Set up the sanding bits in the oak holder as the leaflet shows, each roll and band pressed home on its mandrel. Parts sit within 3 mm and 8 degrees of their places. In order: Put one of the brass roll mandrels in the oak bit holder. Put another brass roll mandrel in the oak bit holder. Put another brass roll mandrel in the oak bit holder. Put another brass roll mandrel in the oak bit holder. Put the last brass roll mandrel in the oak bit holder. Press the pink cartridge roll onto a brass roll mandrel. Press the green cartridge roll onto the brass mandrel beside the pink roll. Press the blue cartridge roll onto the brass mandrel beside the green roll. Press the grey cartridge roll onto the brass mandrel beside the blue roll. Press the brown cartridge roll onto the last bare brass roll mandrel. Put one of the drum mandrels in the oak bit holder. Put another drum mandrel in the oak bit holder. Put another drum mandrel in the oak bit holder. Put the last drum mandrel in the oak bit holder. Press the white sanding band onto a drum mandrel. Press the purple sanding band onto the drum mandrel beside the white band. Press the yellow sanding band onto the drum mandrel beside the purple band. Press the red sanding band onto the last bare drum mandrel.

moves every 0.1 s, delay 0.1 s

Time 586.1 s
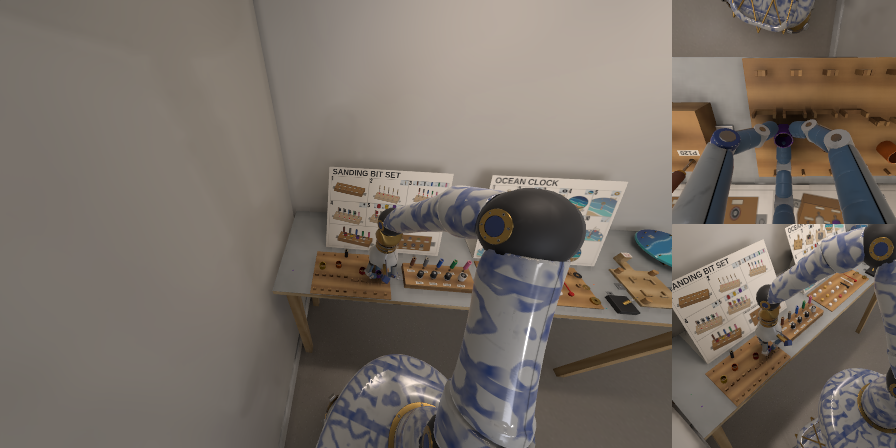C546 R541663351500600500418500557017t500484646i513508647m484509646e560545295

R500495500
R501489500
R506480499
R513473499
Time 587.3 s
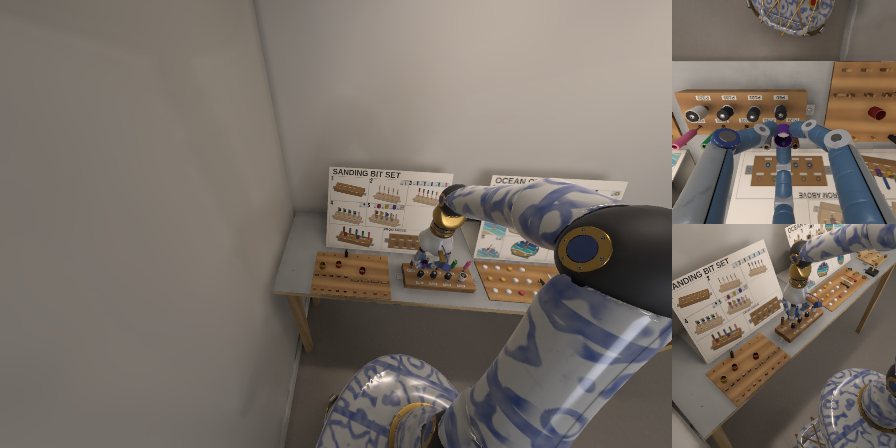C546 R576642348499600500418499557017t500483646i513508647m484509646e570537278

R542511495
R530513496
R517512498
R506510500
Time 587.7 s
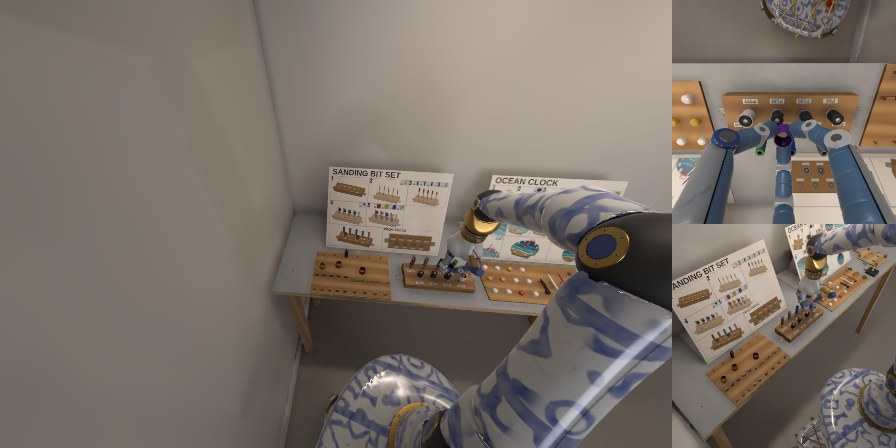C546 R594645345500600499418500557017t500483646i513508647m484509646e577540279

R501506500
hold
hold
hold
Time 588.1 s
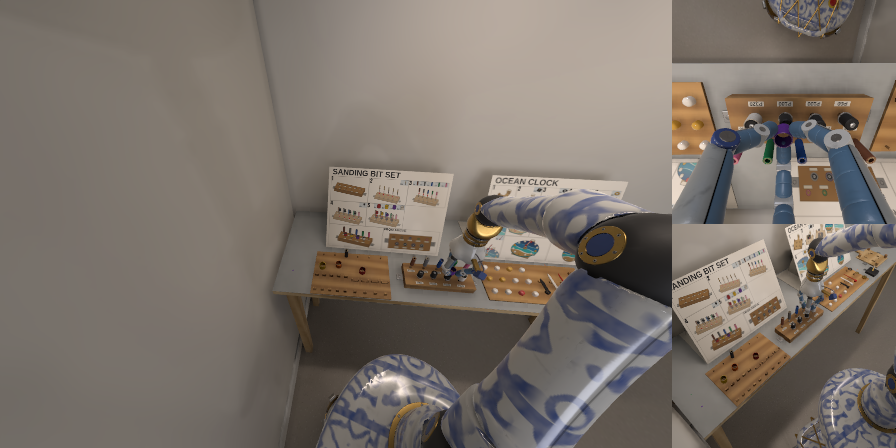C546 R596648345500600499418501557017t500483646i513508647m484509646e578541280

R499501499
R498503498502500499500
R497504498i494496497m508497497
R497503498501500499500
R499502499
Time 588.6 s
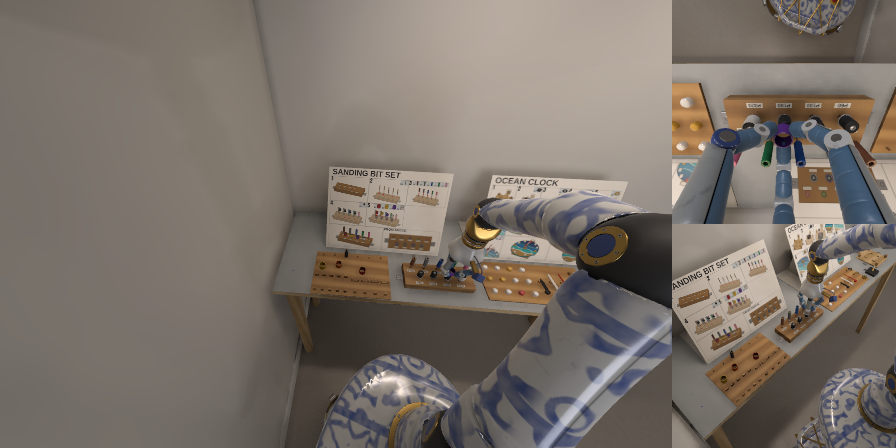C546 R595649345501600501418500557017t500483646i513508647m485509646e577540279

R500503499
R500505500
R500506500
R501506500
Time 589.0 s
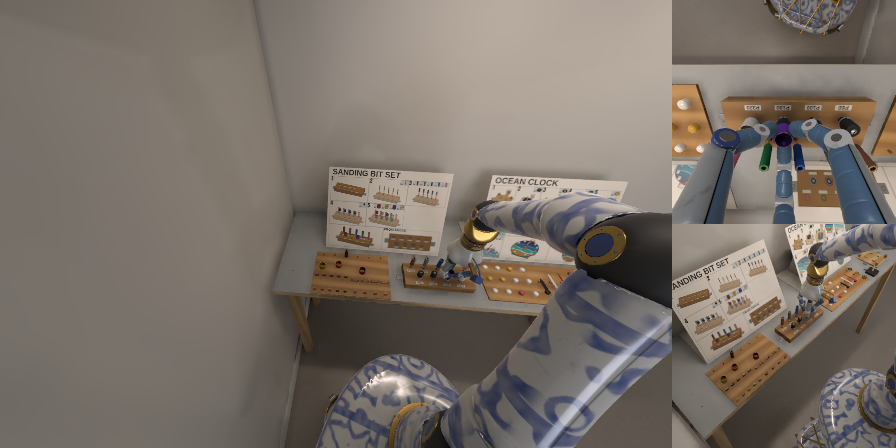C546 R595651345502600501418501557017t500483646i514507647m485509646e577540280

R501505500
R501505500
R500506500
R500506500501500500500
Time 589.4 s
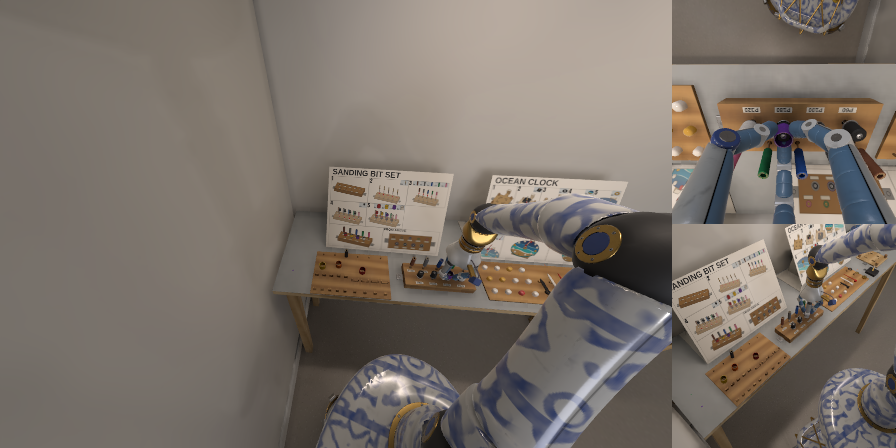C546 R595653345502600501418501557017t500483646i514507647m485509646e578541281

R500506500
R500505500
R500504500i493497497m506496497
hold
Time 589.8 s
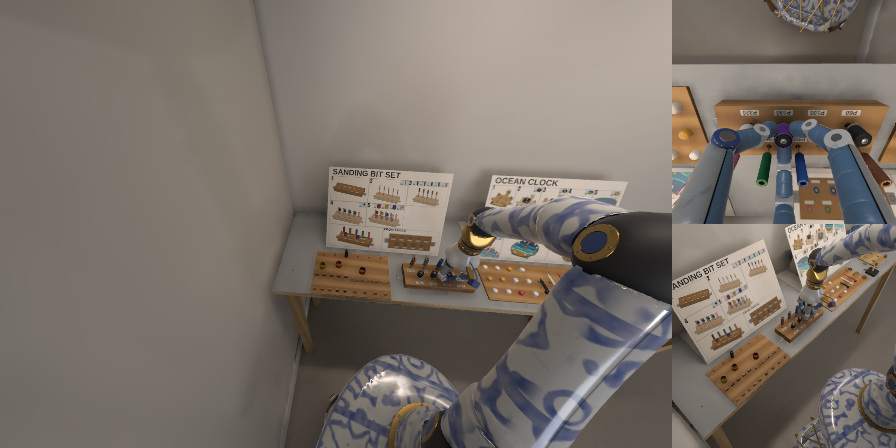C546 R595655345502600502418500557017t500484646i514507646m485509646e579542282

hold
R500502500t500503499i496498499m503498499
Rt500499500i500499500m501500500
R500501500i501500500m500501500
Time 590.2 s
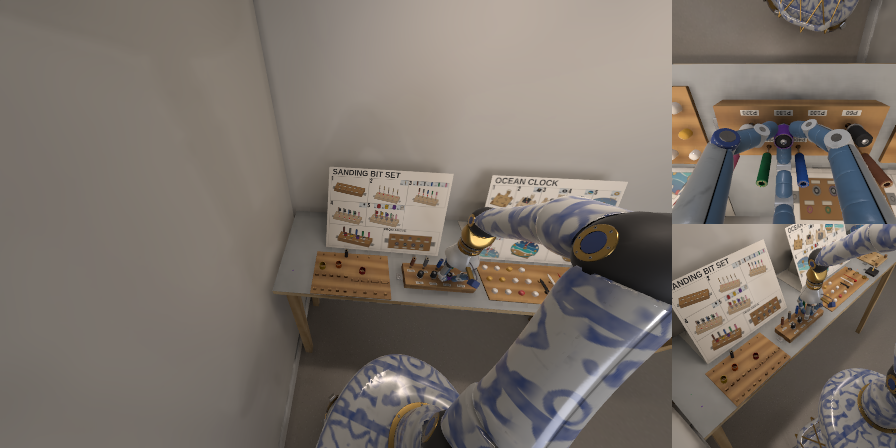C546 R595655345502600502418500557017t500484646i514508647m485509646e579542282

R500500500t500498500i501501500m499501500
R500499500t500498500i502501500m498501500
R500498500t500497500i502502500m498501500
R500494500t500495500i505504500m496502500
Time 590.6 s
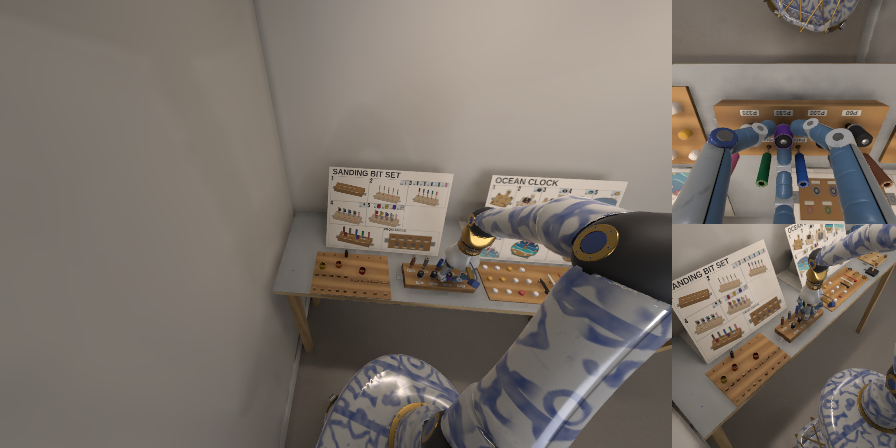C546 R595655345502600502418500557022t500481646i516508647m483510646e579542282

R500488500
R498478500
R493470501
R483467502
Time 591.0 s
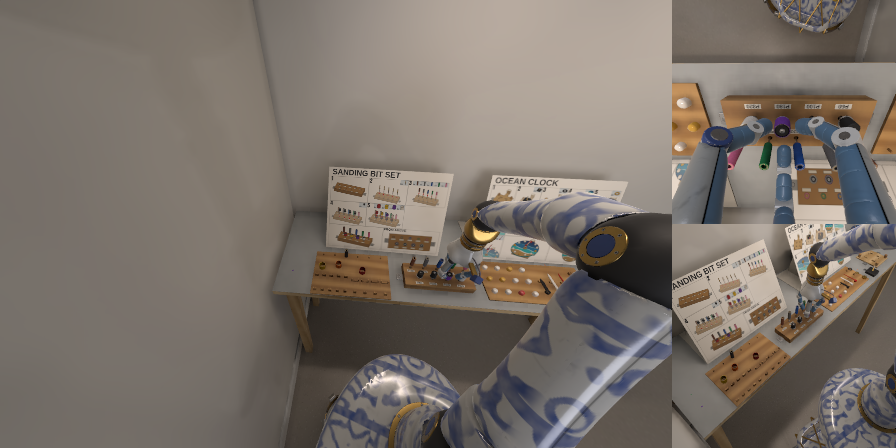C546 R594648345502600502418500557031t500476646i520512647m480512646e577540279

R471469504
R457475507
R446482509499500501500
R439490509
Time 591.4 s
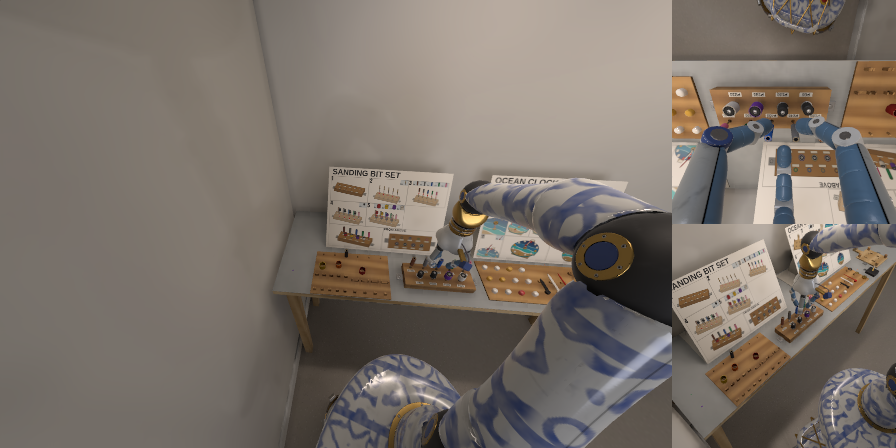C546 R580636347502600502418500557032t500476646i521512647m479512647e570536275

R437497510499500501500
R437502510
R437505510
R437509509e490508520
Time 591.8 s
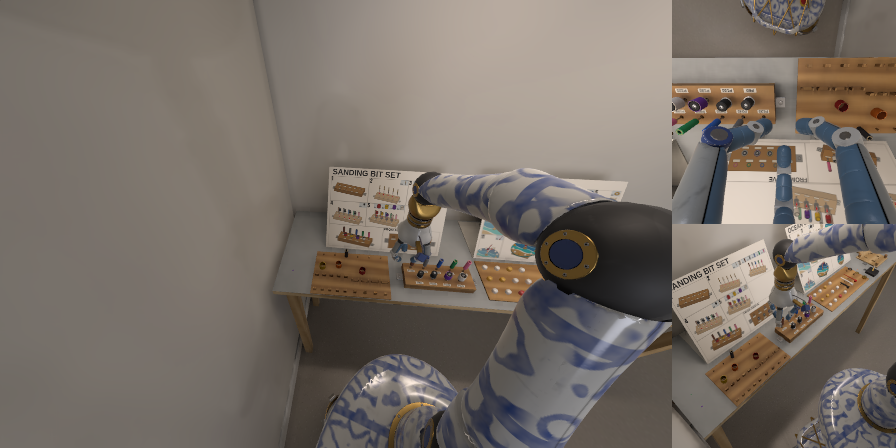C546 R554635351501600501418501557032t500476646i521512647m479512647e562535278

R437511509
R438513510500500501500
R438515510
R438518510
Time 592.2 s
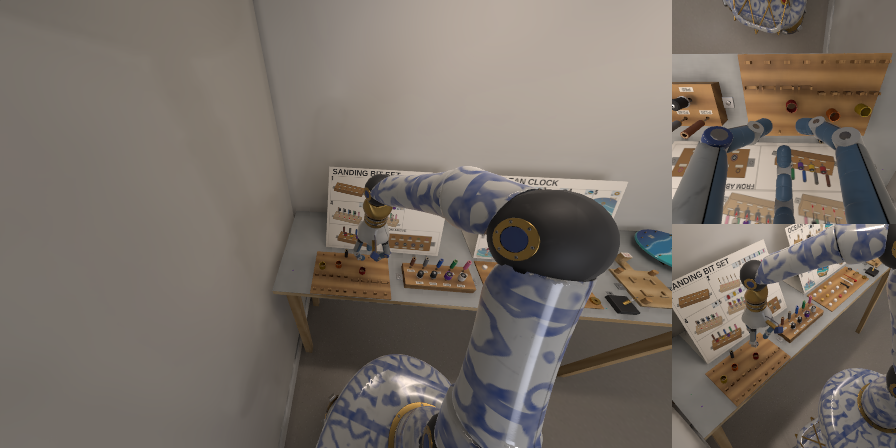C546 R527640355501600500418501557032t500476646i521512647m479512647e557539287

R440520509500500501500
R445521508
R451522508500500502500
R462521506
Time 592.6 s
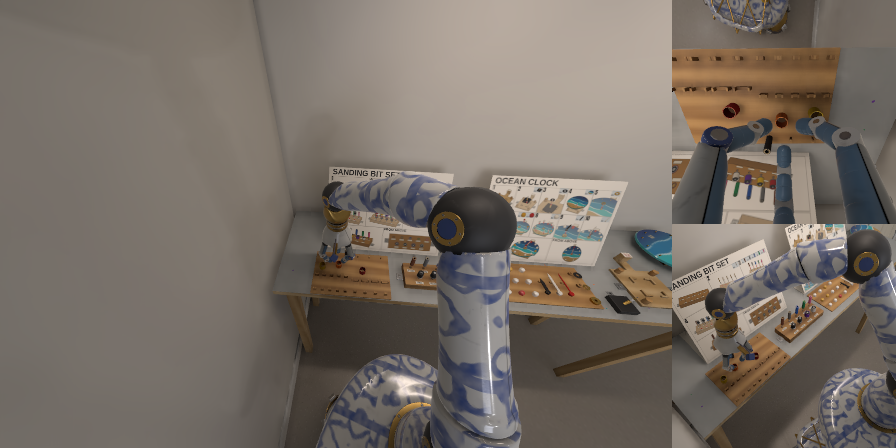C546 R503649358501600500418501557032t500476646i521512647m479512647e546548299

R472520504
R486516503
R495512502
R500506500
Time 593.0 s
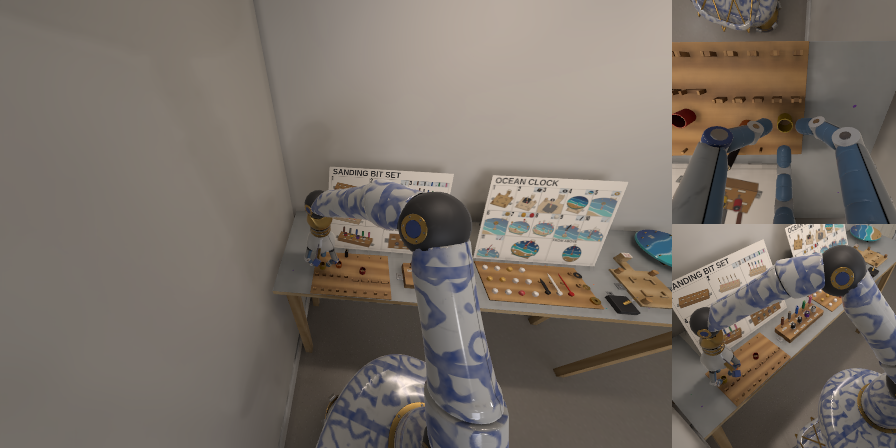C546 R493657360500600500418500557032t500476646i521512647m479512647e539555305

hold
hold
hold
R500504501
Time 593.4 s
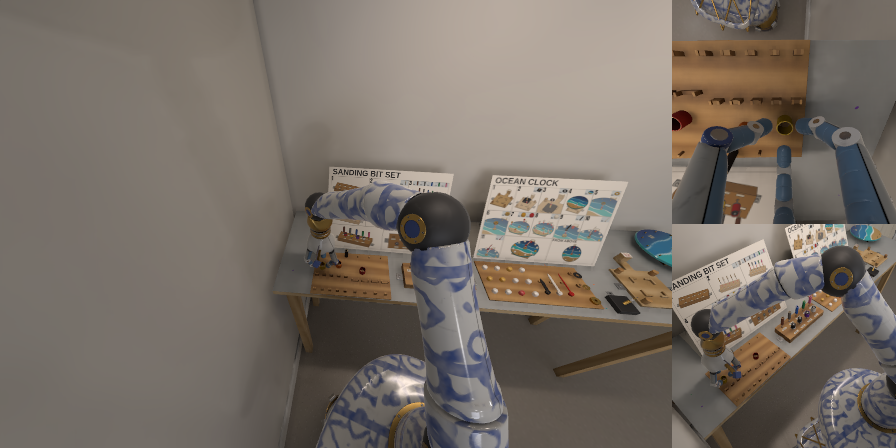C546 R493658360500600500418500557032t500476646i521512647m479512647e539555306

R500509501500499500500
R499511501
R500510500
R500508500
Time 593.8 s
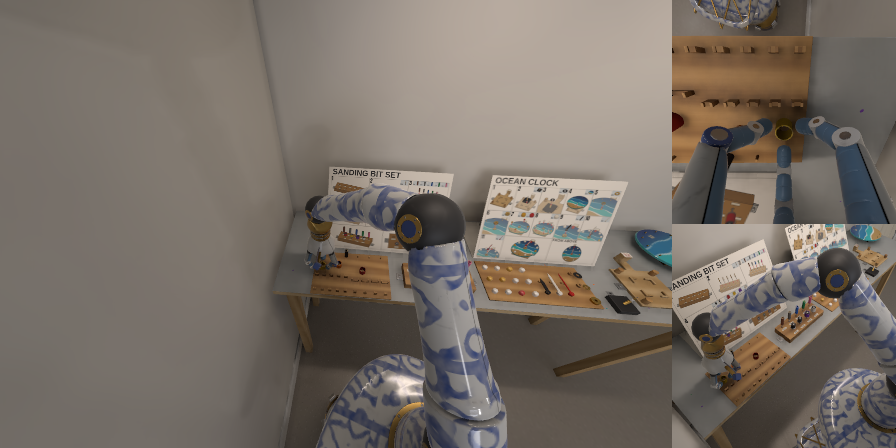C546 R492661360500600500417500556032t500476646i521512647m479512647e538557307

R500506500
R500503500
hold
R501500500
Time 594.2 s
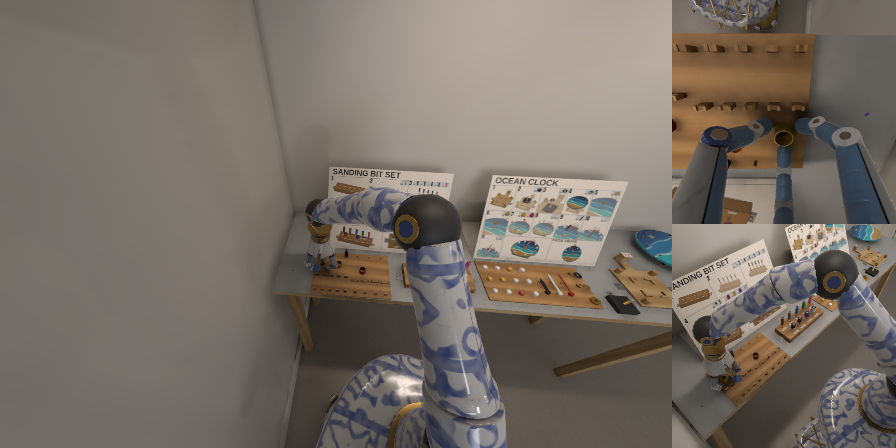C546 R492664360500600500417500556032t500476646i521512647m479512647e538558308

hold
Rt500503500i497498500m502499500
Rt500505500i495497500m504497500
Ri495497500
Rt500505500i495497499m504497500
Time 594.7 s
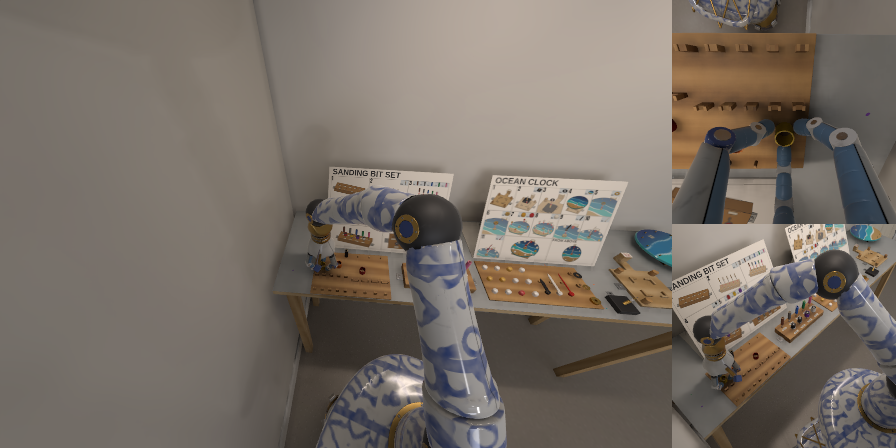C546 R493664360500600500417500556025t500480646i518510647m482511647e538558308

Rt500505500i495497499m504498500
Rt500505500i495497500m505498500
Rt500501499i497498499m503499499
Rt500504497i493496496m507496496
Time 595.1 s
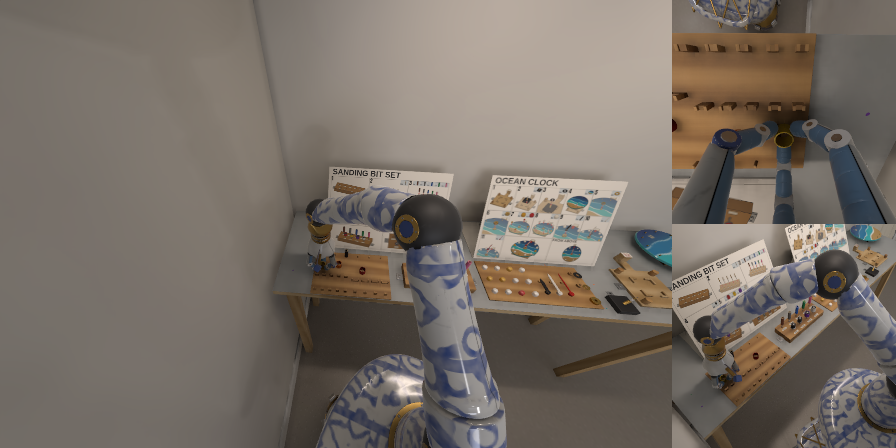C546 R493664360500600500417500556018t500483647i514508648m484509648e538558308

Rt500505497
hold
hold
R500495500m506496497
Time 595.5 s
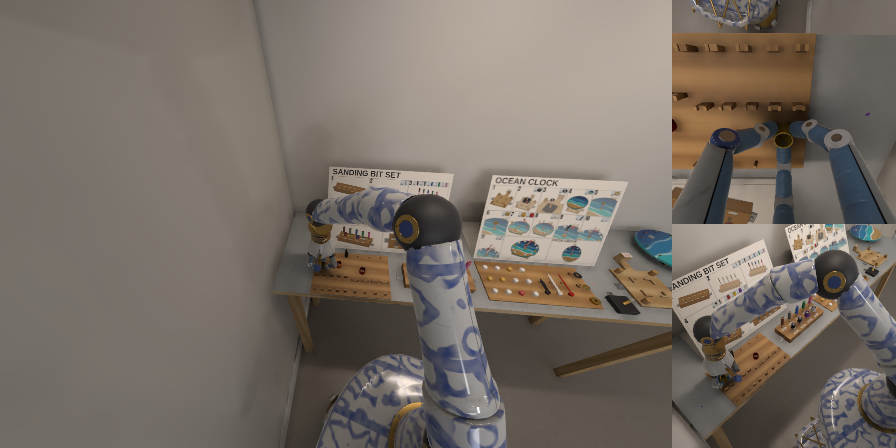C546 R493664360500600500417500556017t500483646i514508646m485509646e538558308

R501490500
R505484499
R512481498
R524479496
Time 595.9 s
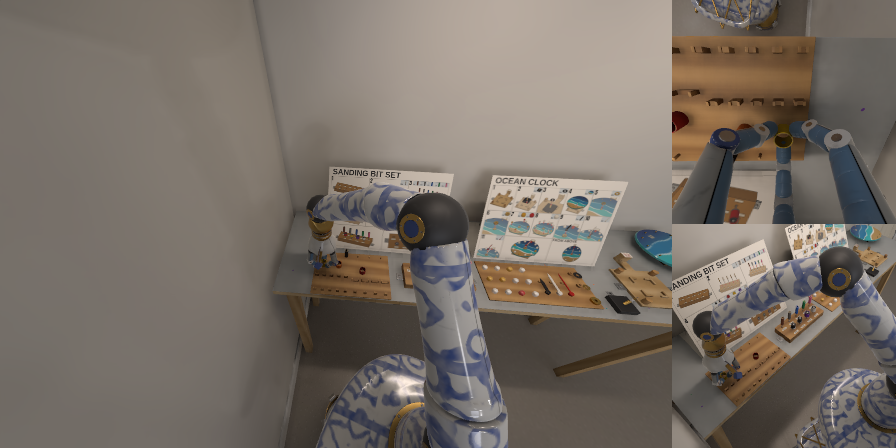C546 R494659360500600500417500556017t500483646i514508646m485508646e539556306

R536478494
R547478492
R555479491
R559481491
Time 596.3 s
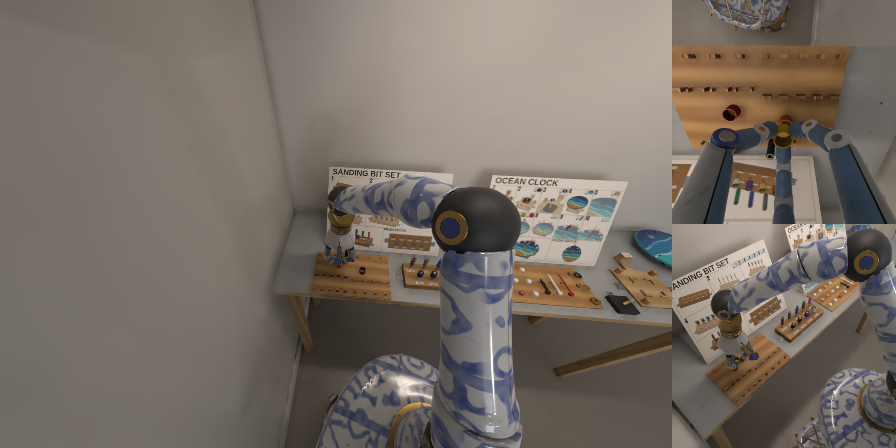C546 R510650358499600501417499556017t500483646i514508646m485508646e547548299

R560483491
R561487490
R562489490
R563491490
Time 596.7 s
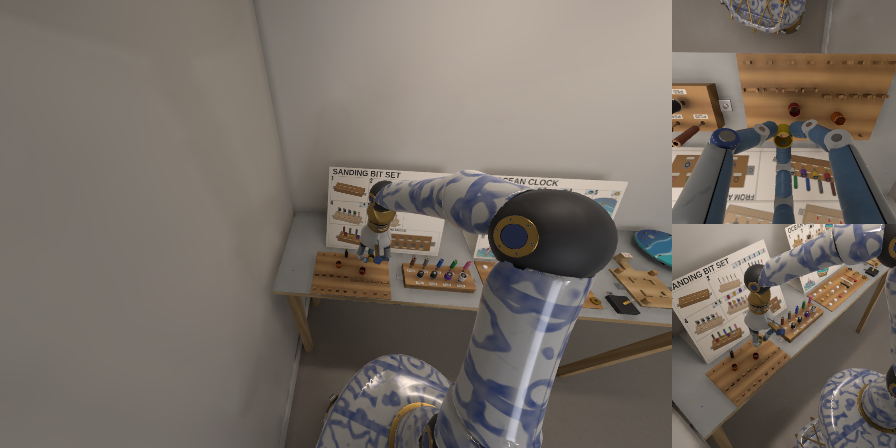C546 R536643354499600500417499556017t500483646i514508646m485508646e558540288

R562494491
R562497491
R562500490
R558504490500501499500
